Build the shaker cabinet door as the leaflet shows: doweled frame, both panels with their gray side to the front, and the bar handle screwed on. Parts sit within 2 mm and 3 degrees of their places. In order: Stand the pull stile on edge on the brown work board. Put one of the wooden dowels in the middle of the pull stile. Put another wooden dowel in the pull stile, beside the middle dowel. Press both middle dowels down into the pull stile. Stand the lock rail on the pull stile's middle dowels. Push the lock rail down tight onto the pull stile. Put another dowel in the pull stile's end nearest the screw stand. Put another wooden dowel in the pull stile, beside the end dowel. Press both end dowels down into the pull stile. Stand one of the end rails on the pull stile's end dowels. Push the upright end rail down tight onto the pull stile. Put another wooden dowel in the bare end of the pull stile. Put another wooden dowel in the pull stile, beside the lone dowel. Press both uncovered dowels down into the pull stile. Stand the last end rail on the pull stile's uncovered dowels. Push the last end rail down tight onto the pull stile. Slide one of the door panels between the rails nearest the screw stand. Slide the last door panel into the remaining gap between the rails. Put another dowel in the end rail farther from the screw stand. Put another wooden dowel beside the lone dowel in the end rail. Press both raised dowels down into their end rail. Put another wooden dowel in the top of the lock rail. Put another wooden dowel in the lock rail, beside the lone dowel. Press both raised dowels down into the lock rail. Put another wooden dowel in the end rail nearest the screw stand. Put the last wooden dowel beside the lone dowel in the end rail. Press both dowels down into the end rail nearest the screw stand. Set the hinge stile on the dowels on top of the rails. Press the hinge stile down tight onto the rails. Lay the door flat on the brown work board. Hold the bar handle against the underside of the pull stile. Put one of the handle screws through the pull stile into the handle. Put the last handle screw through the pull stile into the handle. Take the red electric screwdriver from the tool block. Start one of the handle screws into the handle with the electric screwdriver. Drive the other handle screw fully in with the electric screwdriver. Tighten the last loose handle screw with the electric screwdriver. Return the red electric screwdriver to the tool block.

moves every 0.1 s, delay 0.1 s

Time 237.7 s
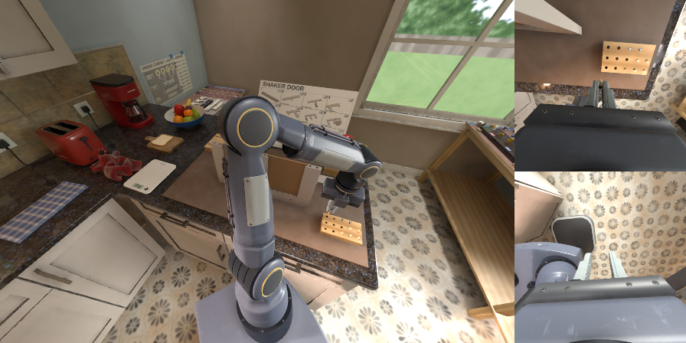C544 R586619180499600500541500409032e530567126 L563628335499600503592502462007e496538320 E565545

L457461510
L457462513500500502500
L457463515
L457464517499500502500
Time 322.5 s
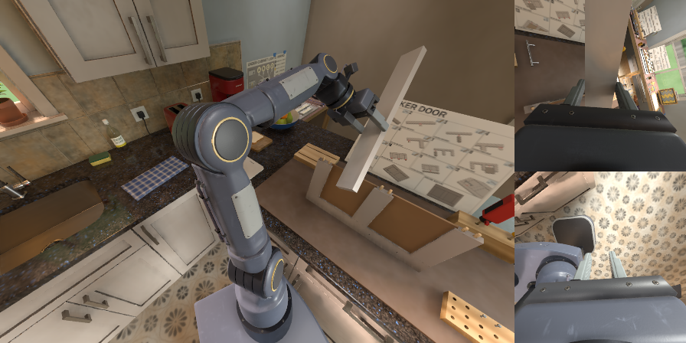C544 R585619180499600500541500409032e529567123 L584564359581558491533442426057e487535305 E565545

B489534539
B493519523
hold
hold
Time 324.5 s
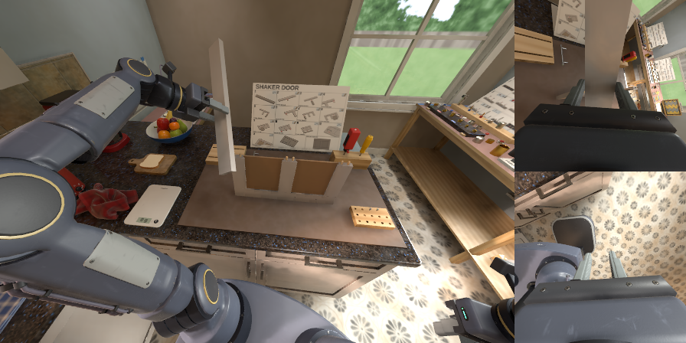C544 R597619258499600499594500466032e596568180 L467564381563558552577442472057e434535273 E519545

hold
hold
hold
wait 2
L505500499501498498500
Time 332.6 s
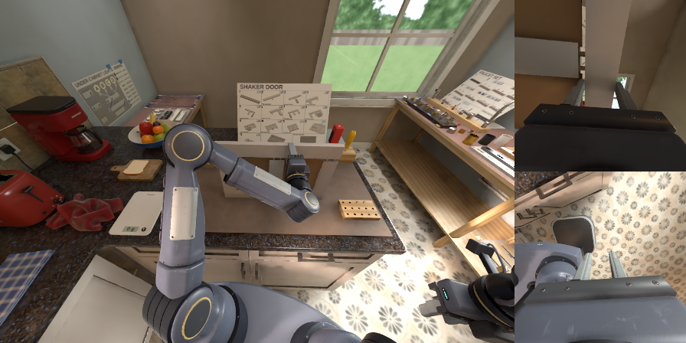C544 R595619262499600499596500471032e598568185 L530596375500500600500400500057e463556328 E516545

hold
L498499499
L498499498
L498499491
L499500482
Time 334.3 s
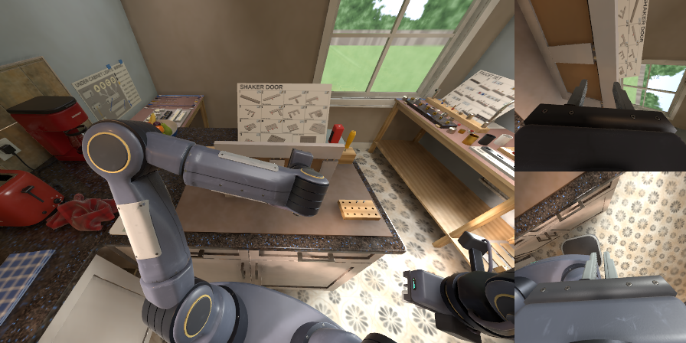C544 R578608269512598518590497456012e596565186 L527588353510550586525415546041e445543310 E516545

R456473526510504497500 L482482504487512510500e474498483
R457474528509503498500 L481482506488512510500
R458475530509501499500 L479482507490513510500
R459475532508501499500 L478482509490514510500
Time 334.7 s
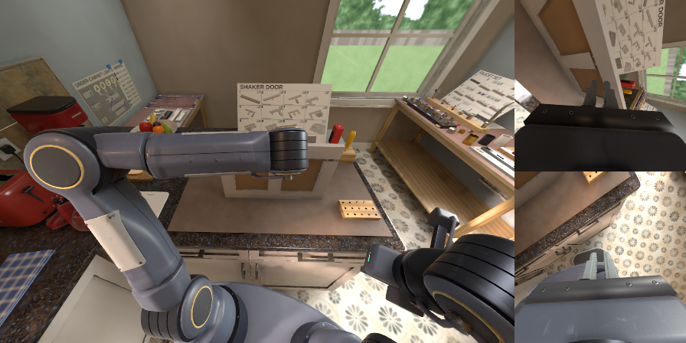C544 R560597279520593531586498450012e593552198 L520581354515567573545430555012e434542302 E516545

R460476534507500500500 L476483511490514510500
R461477535506499500500 L474484513491514510500
R461478536506497501500 L472485515492515510500
R462479537505497501500 L471487515492516510500
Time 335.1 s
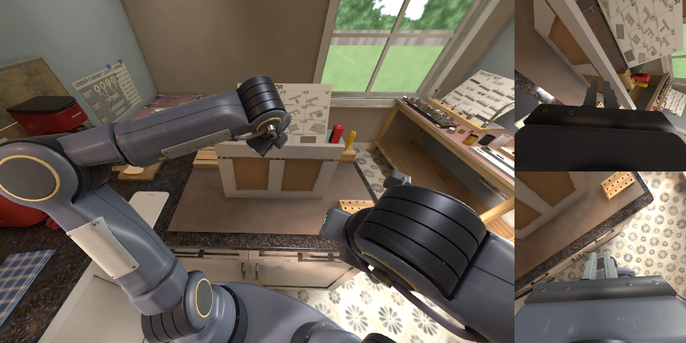C544 R544587294521589540586502449012e587541216 L511574359518578560565445552012e428542298 E516545

R463481538504496502500 L471490516493516509500
R464483540503495503500 L470492517494516509500e491512517
R466484541503495503500 L468495517494516509500
R466485542503494504500 L467498517494516509500
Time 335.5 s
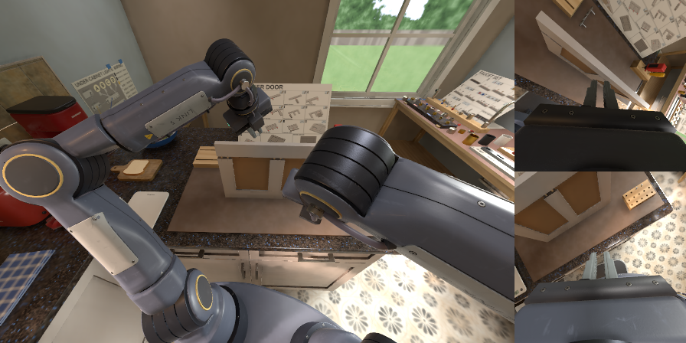C544 R528579310516587546589507454012e579535234 L499570366520586547582460540012e424546302 E516545

R467486542502493504500 L466502517495517509500
R468488544501492505500 L465506517496517509500
R469490545500492506500 L464512517496517508500
R471493545500492507500 L465517516496517508500
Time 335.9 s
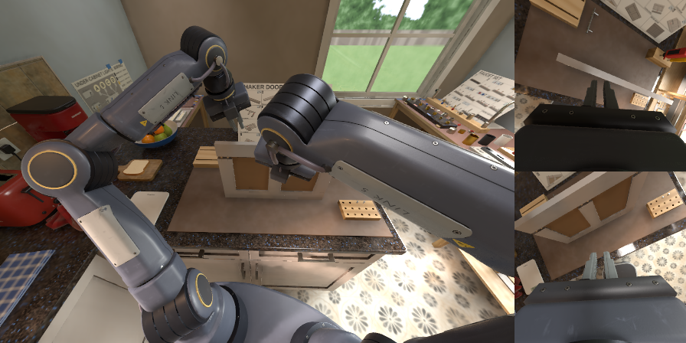C544 R514573329507587548592513463012e570534251 L485571374518592535594473521012e420552308 E516545

R473495548499491507500 L465522515496517507500
R475498549498489508500 L469526513497515506500
R477502549497489509500 L480524507498509504500
R479505548496489510500 L491519501500504502500
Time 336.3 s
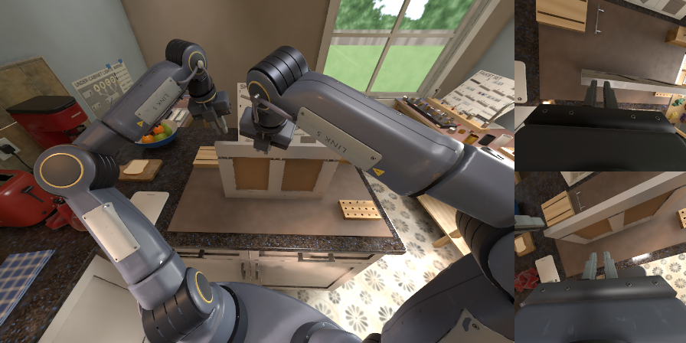C544 R503572349492589546594521475012e563537269 L470580381517595526598483499012e415558312 E516545

R483509547495488511500e489529550 L499510498
R486513546495487512500e492538555
R491517543494488512500e493543553
R495520536494491510500e491542545
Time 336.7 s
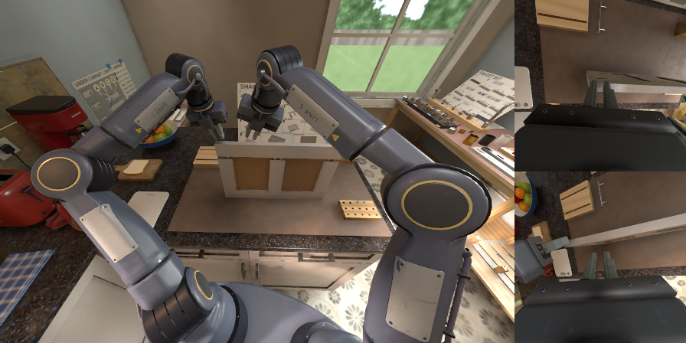C544 R495575370471589536593535489012e558549290 L468585381516595525599484496012e412560312 E516545

R498519521496494507500e497529528
R499517508e504515513
R500508500
hold
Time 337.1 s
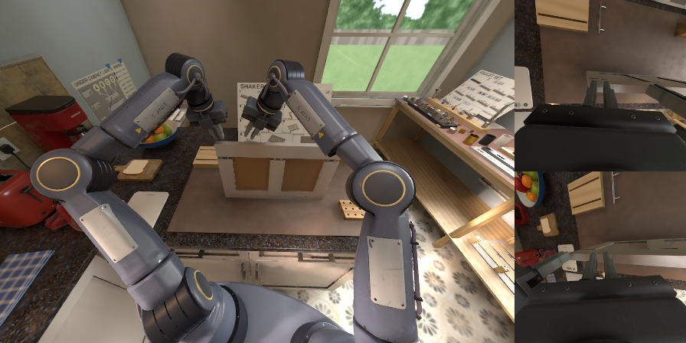C544 R493583380459587527590544496012e556561302 L468585381516595525599484496012e412560311 E516545

hold
hold
hold
hold
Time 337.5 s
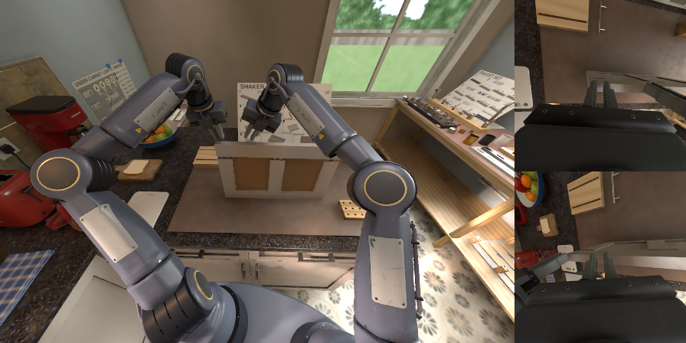C544 R493584380459587527590544496012e557562303 L468585381516595525599484496012e412560311 E516545

R502499497 L502499498
R502499496 L503499498
hold
hold
hold
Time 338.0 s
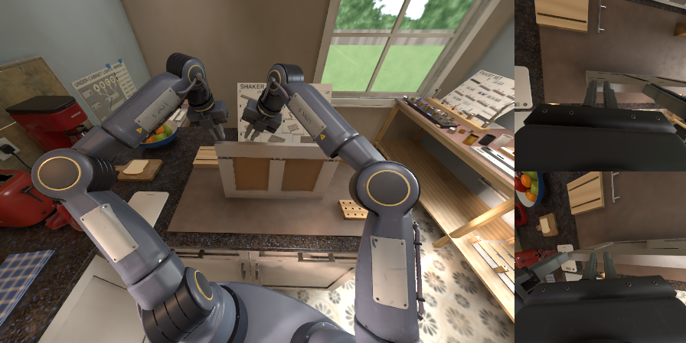C544 R494584380459587527590544496012e558561302 L469585381516595525599484496012e412560312 E516545

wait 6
R501503498 L501504499
R501507498501500501500 L501509499500501500500
R501509499 L501511500
R501510500 L501511501
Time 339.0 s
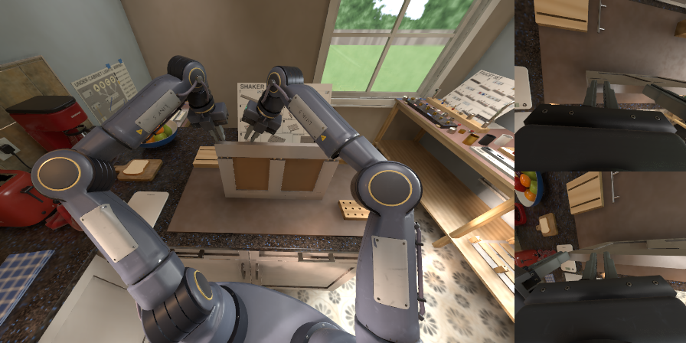C544 R494586380459587528590544496012e559561302 L469587381516596525599484495012e412560312 E516545

R500512501 L501512501
R501515502 L502513502
R500517503 L502513502
R500518503
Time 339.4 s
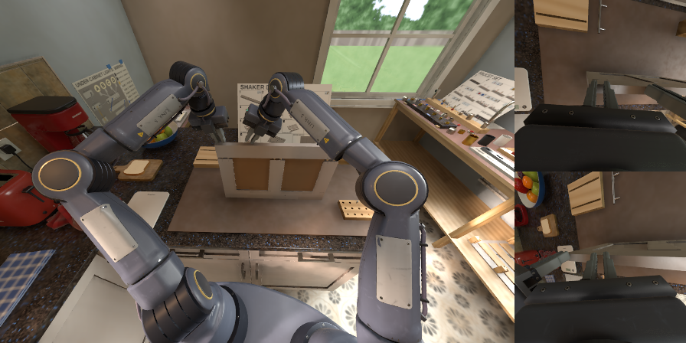C544 R494588381458586529589545496010e561562304 L468589382516595526599485495012e411561313 E516545

R500518503
R500518503
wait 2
R500520503 L502512502499500499500
R500522504 L502513502
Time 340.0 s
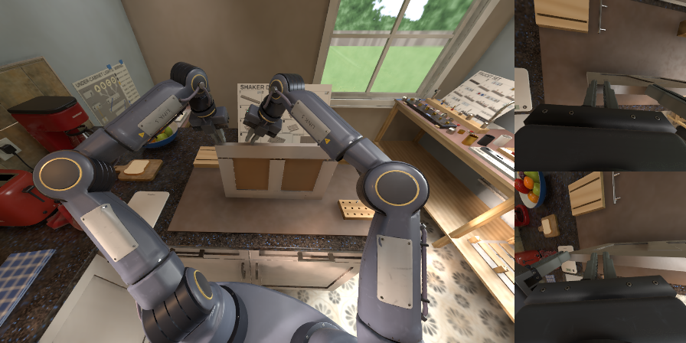C544 R494588381457585529589546496009e562562304 L468589383515595526599486495012e411561314 E516545

L502514501
L502515502
R500521504 L502515502
hold
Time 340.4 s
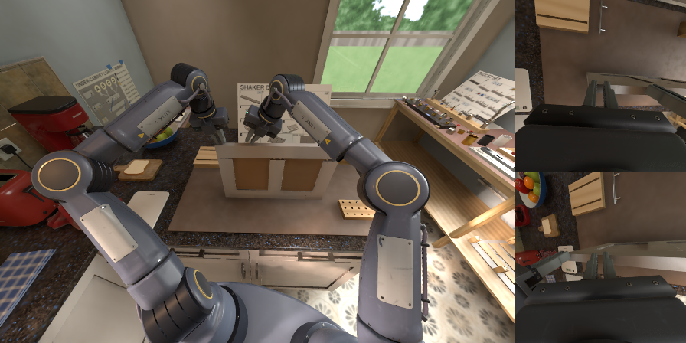C544 R494588381457585530589546497009e562562304 L468590383515595527599486495012e411561313 E516545

hold
R501510501
R501501499 L502514502
R503494499 L502508502
R507488499499500498500 L503500500
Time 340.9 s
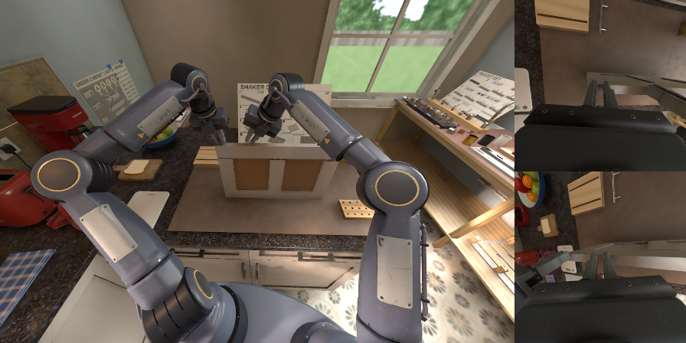C544 R494588381458586529589545496011e562562304 L469589382515595526599486495011e411561313 E516545

R520488498500500497500 L509492498499500498500
R536494496500500496500 L519486495500500497500
R550497495500500495500 L537487494500500496500
R554498496500500494500 L551492495500500494500
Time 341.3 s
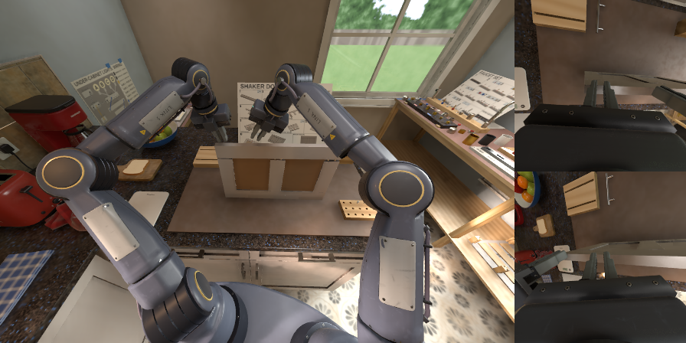C544 R502584379461588528591541496012e564560301 L472587381517595525599484495012e414560313 E516545

R555498497499500494500 L558497497500500493500
R555499497499500494500 L559498497500500493500
R554499496500500494500e520495489 L559497496500500494500
R555499496500500494500e519495488 L560497496500500493500
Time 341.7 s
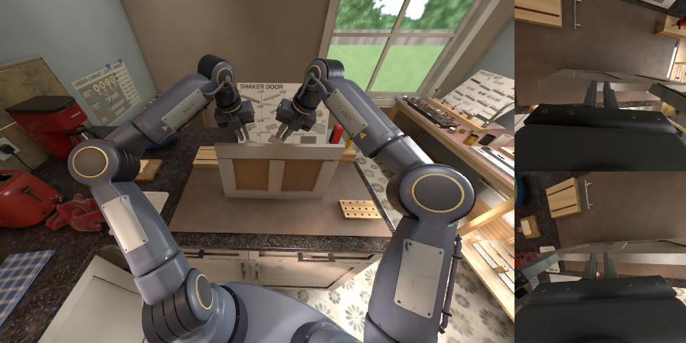C544 R524584378469591527594534496012e574559297 L494585380525594524597476495012e423561321 E516545

R554499496499500494500 L559497496500500493500
R554499497499500494500 L559497496500500493500
R554499496499500494500 L558497496500500494500
R555498496500500494500 L559497497500500494500
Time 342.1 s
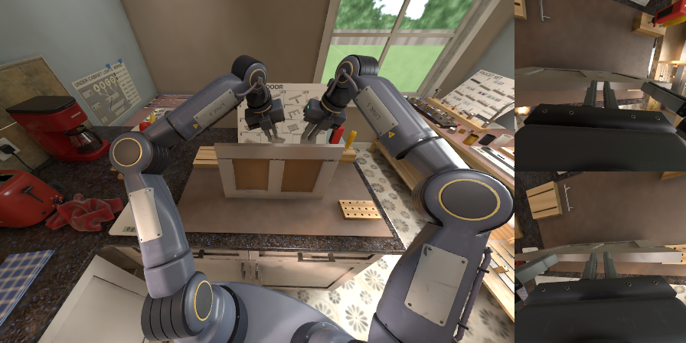C544 R546583377476593526597526496012e582557292 L518584378533591524594467496012e436562329 E516545

R553499496500500494500 L558497496500500493500
R548500497500500494500 L553498496500500493500
R534503498 L538501497
R517506498500500498500 L520505499501500497500
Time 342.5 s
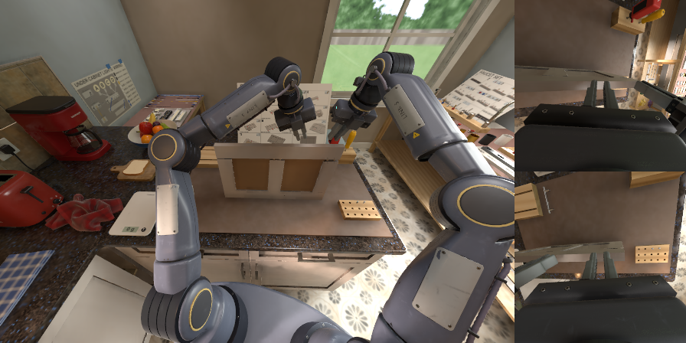C544 R568583376484595526598518496012e588558289 L542583377541588523591459496012e453564334 E516545

R506505498 L508505499
hold
L499499499500500500500
L499499499
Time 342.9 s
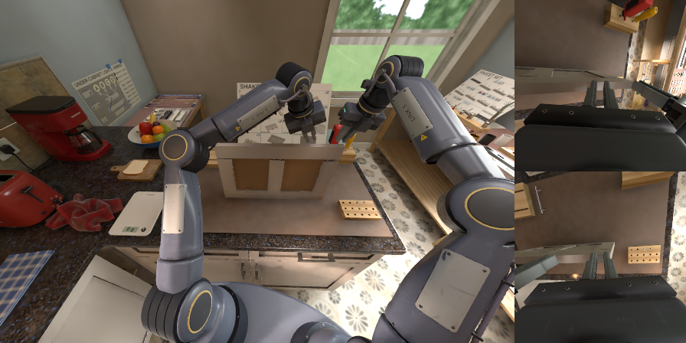C544 R573585376485595526599516496012e590558288 L548584377543587524590456496012e456565335 E516545

hold
hold
hold
R498500499 L498500499
R498500500
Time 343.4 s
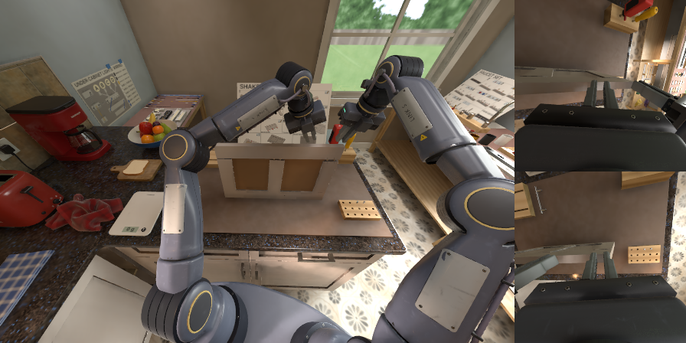C544 R573585376486595526599516496012e590558288 L548584377543587523590457496012e456565335 E516545

R498500500500500499500 L498500499
hold
L499499499
hold
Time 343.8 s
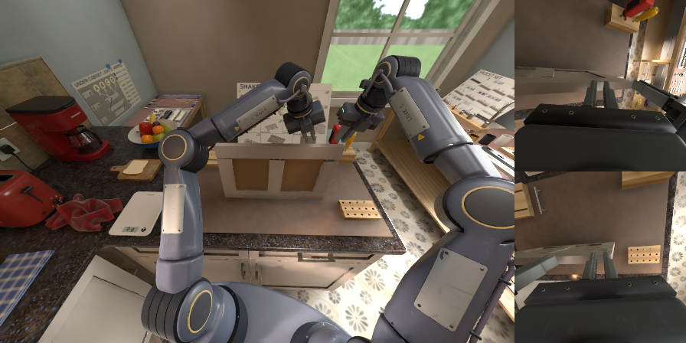C544 R572585376486596526599515495012e589558289 L547585377543587523590457496012e456565335 E516545

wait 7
R499504498 L499504499
R499508497 L499508499501500499500
R500510499501501501500 L500510500
R500510500 L499510500
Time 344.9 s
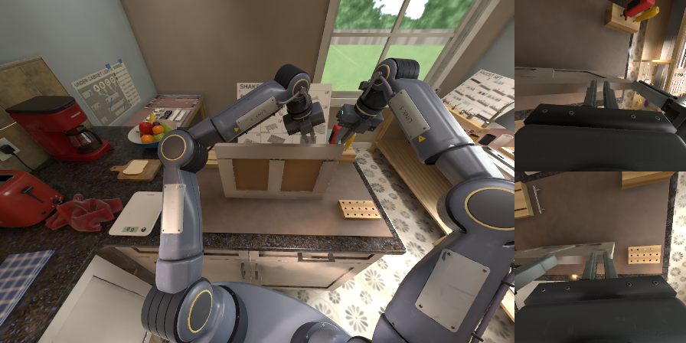C544 R572587376486596526599515496012e590558288 L547586377543587524590456496012e455565335 E516545

R499510501500500500500 L500511500
R499514502 L500514502
R499516503 L500516503
R499516503 L500518503
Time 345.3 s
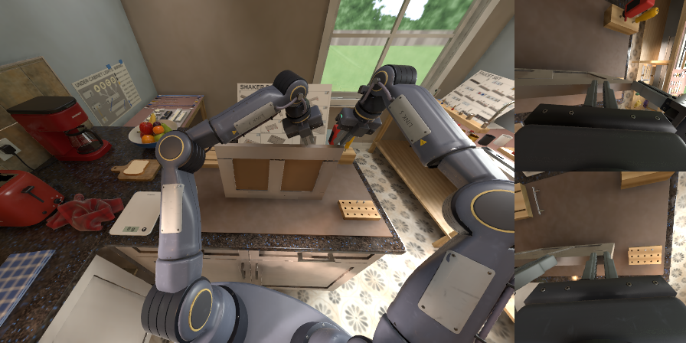C544 R573589377487595527599515495012e592559288 L547588378545586525589455495010e454566337 E516545

R499516503
hold
hold
hold
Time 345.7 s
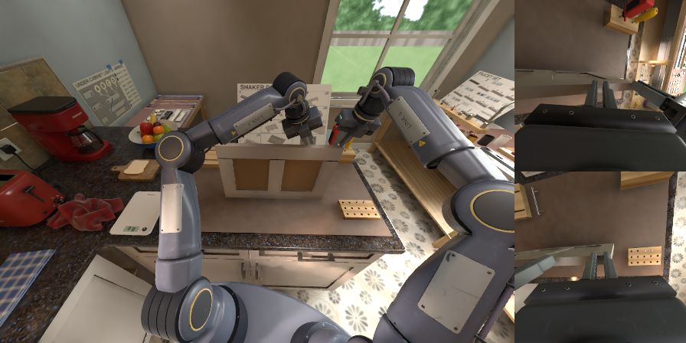C544 R573589377487595528599515495012e593559289 L547588379545585525589454495009e453567338 E516545

R499526503 L500520502
R498535504e514511501 L500522501
R498536504 L500521501
hold
R501502504499500500500 L501502504499500500500
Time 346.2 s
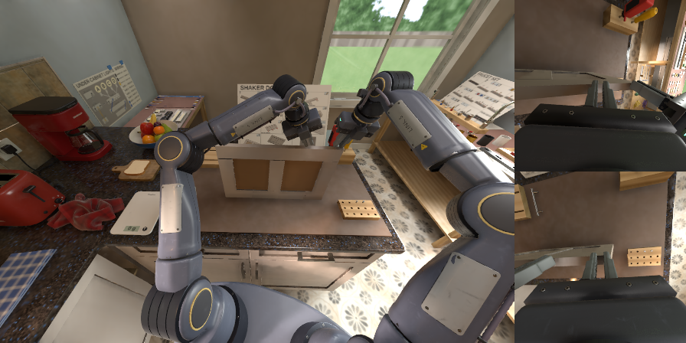C544 R573591378488595530599514495012e595560289 L548590379546585526589454495009e453567339 E516545

hold
hold
L499503498500500501500
hold
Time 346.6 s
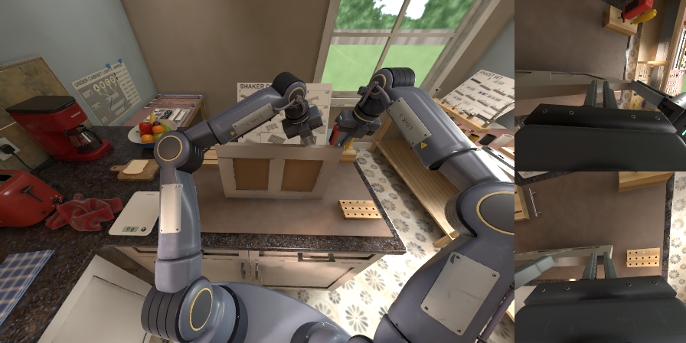C544 R573590377489595529599513495012e593559287 L548588378546585526588453495011e452566336 E516545

hold
hold
R496497498499500502500 L497497498499500502500
R491492496499500504500 L493492496499501504500
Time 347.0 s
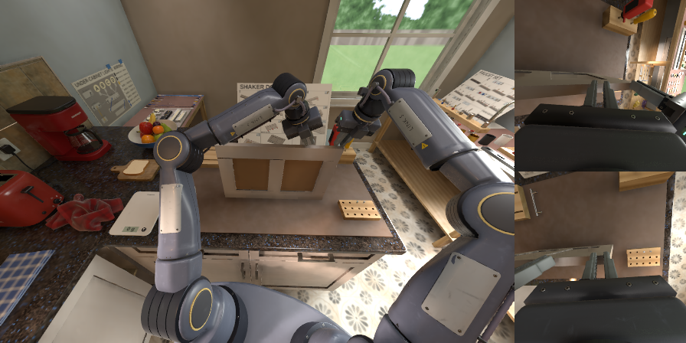C544 R573590377488595529599514495012e594559287 L548589378546585526588454495011e452566336 E516545

R477490497499499505500 L478491496499501505500
R463492497500499505500 L462495497500500505500
R450495500500500505500 L450498500500500505500
R446497501500500506500 L446499501500500506500
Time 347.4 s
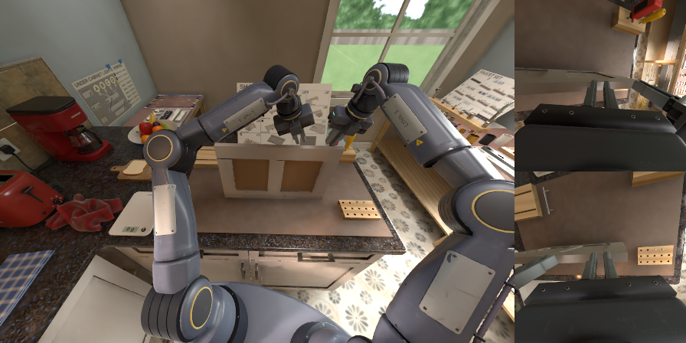C544 R562587376481594528598521495012e591559288 L537586377540588525591460495012e448564334 E516545

R445498501500500506500 L446499501500500506500
R445498501500500506500 L445499501500500507500
R445498501500500506500e479499512 L446499500500500506500
R446498501501500506500e478499512 L446500501500500506500
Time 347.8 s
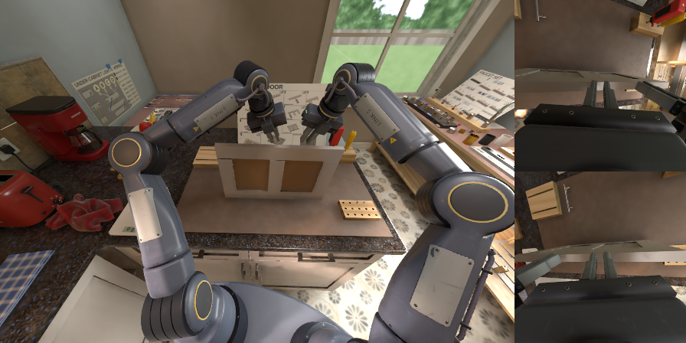C544 R540586377474593527596529495012e585559292 L514586379532591525595468495012e434562328 E516545

R445498500501500506500 L445499501500500506500
R447498500500500506500 L446499501499500507500
R446497501500499506500 L447499500499500507500
R446498501500499506500 L446499500500500506500
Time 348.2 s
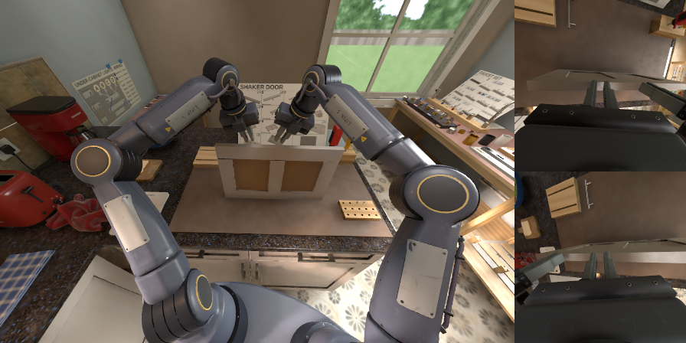C544 R517586378466590528593536495012e575560297 L492586380524594525597476495012e422560320 E516545

R448498501501500506500 L448499500500500506500
R452498500501500506500 L452500500500499506500
R468502500501500504500 L469503500
R484506499 L484506499500500502500
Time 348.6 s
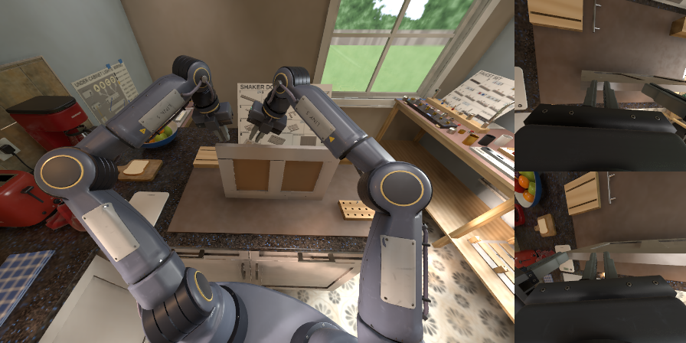C544 R496585379459587528590544496012e563562303 L471586381517595525599484495012e414559312 E516545

R495505499500500501500 L494505499
R499501498500500501500 L499502498500500501500
hold
hold
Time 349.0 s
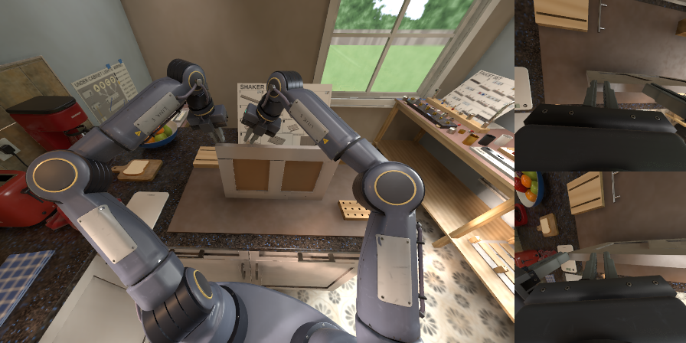C544 R493587379458586528589545496012e561563303 L468588381516596525599485495012e411560310 E516545

L501499499
hold
R502499499
R504499499
hold
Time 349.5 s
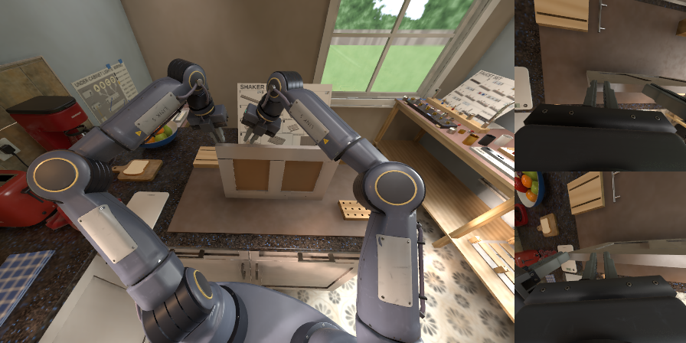C544 R493587380458586528589545496012e562563303 L468588381516596525599485495012e411560310 E516545

R502499498
hold
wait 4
R501503499 L502503499
R501507499500500499500 L503507500
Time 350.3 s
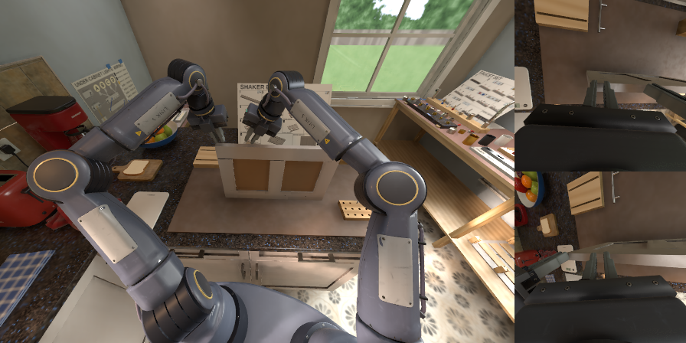C544 R494587380458586528589545496012e562563303 L468588381516596525599485495012e411560311 E516545

R501510500 L502510501
R501510501 L501510501
R500513501 L501513501
R500517502 L501516502
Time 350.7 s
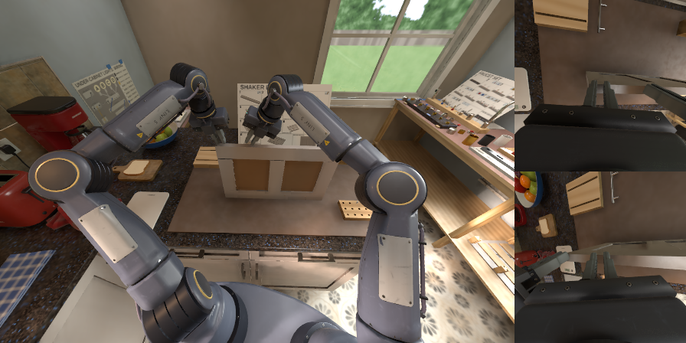C544 R494589380458586529589544496011e563564304 L469590382516595526599485495012e411561312 E516545

R500520503 L501516502499500499500
R500522504
hold
hold
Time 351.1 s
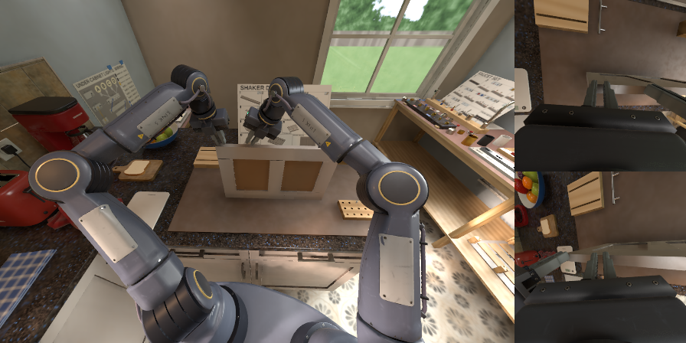C544 R494589381458586530589545496009e564564306 L469590383515595527599485495012e411561313 E516545

hold
R500523503 L501523503
R500525502 L501530503
L501530503
hold
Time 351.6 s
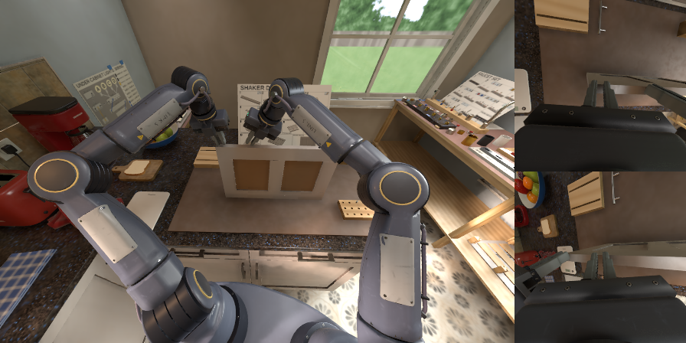C544 R494590381457585530589546496009e565564306 L468591383515595528599486495012e410561313 E516545

R501502505499500500500 L501502505500500500500
hold
hold
R502503498500500499500
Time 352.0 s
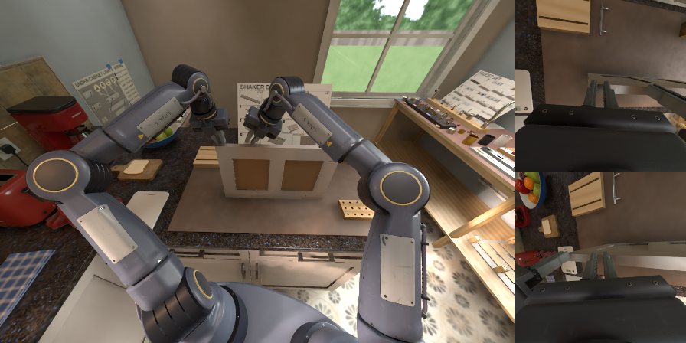C544 R494589381457585530588547496011e564564304 L468590382514595529599487494012e411560311 E516545

R502503498
hold
R502503499500500499503
R502503499500500499503 L502498497498500499500
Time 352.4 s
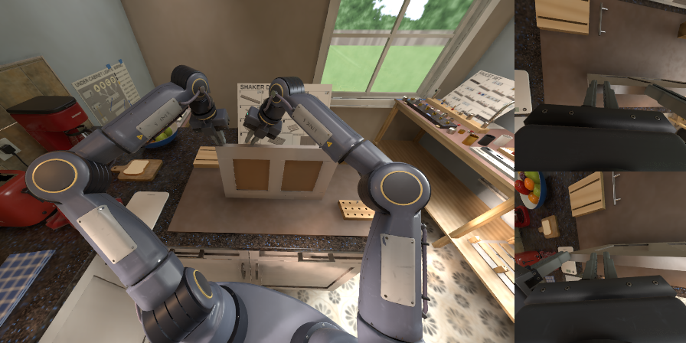C544 R494589381457585530589546497011e565564304 L468591382515595528599486495012e411560311 E516545

R502503499499500500503 L503491495497500498500
R502503499499500500503 L500484486498501497500
L495480474498502497500
R502498497500500497500 L487483462497503498500
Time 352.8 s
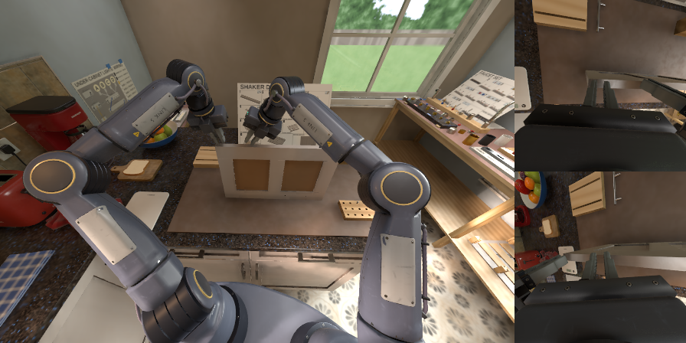C544 R494589381456585530588547497013e565564304 L468587378518595525598483494012e411560310 E516545

R503492495499500496500 L480490455497505500500
R504486486502502494497 L474501452497506502500
R506485476507503492500 L471510453496506504500
R509487469512504491500 L471518455495506505500
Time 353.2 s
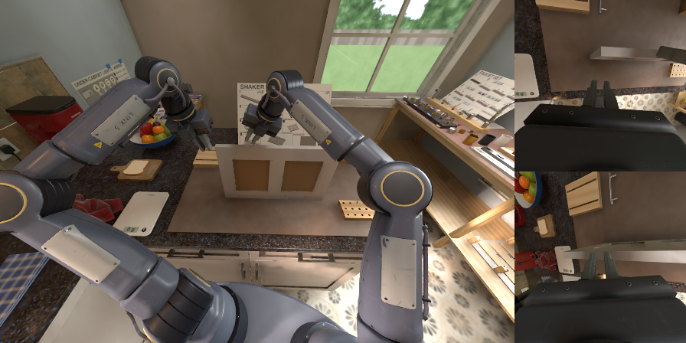C544 R494586377463587532591541496014e563562302 L459584361519596520598483488012e403558296 E516545

R512492467515505491540 L472523456495507506500
R512498471516505491540 L473527459495507506500
R513504475516505491540 L474530460495506506500e476525479
R513510480516504492540 L477533460495506506500e478525477
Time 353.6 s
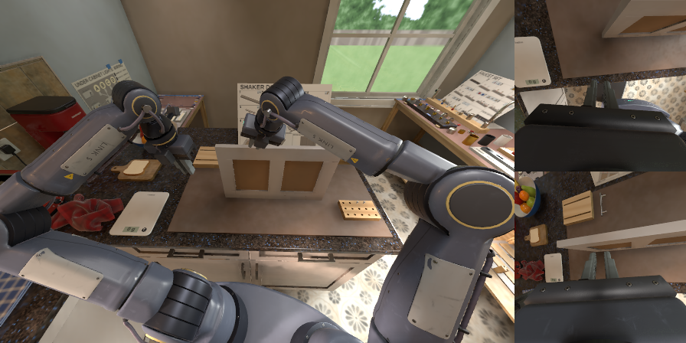C544 R499583365477582552596529497014e572550288 L447594344513598513597490480012e392567287 E516545

R514514484517504493540 L480533459495505506500e481524477
R515519488517504493540 L484534458495505506500e482526477
R514523491517503493538 L488533458495504505500e485525478
R514527495517502493500 L492532458495503504500e488523478
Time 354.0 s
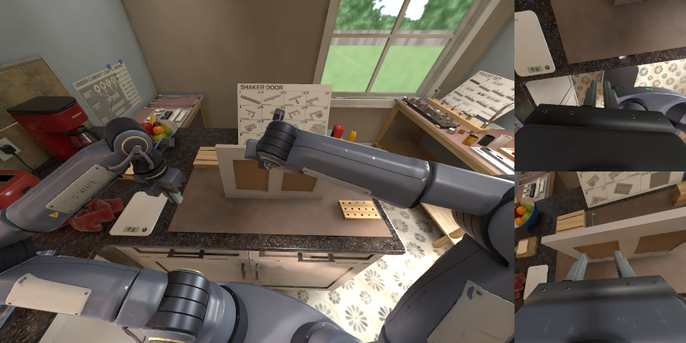C544 R504590360489569572598519497058e576543276 L439609328505600506596497473012e383578277 E516545

R515530497518502494500 L497529458495502503500e491520478
R516533499518502494500 L501522465496501503500
R515534499518502494500 L502513476
R514535501518502495500 L502506488
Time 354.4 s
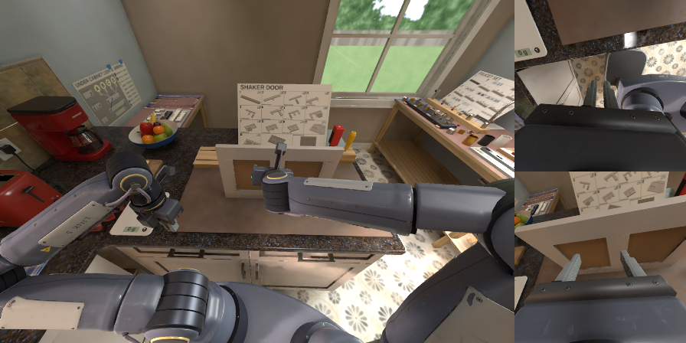C544 R510603360497549587600510498075e574541272 L437619313501600501596500471012e379586268 E516545

R513536501519502496500 L501503495499500500500
R513535499519502496500
R513534497519502496500
R512533495519502497500
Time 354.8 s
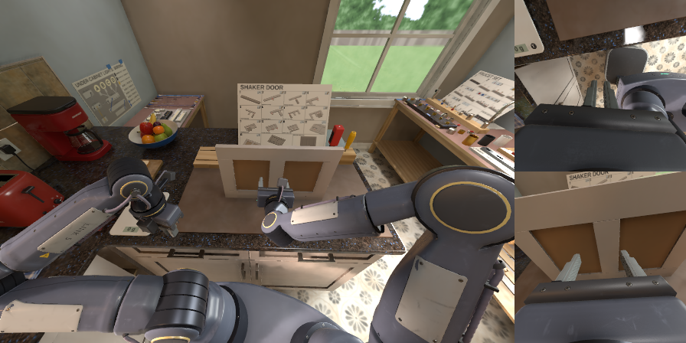C544 R516619359503525597600503497075e567546285 L437621311501600500596499471012e378587267 E516545

R511529494518502497500
R509521502514501498500
R507512514509501498500
R505505520505501499500
